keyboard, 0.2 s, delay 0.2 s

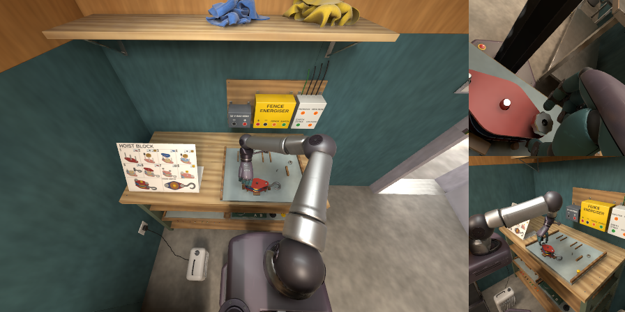R 78 777 443, 0 100 0, 0 0 -100, 25, tips 15 19 124, 15 74 125, 7 43 74, -10 40 66, -21 39 59. Base. Camera 865, 0 78 63, 100 0 0

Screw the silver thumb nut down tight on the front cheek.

> x18 thumb 0 5 0 index 0 -5 0
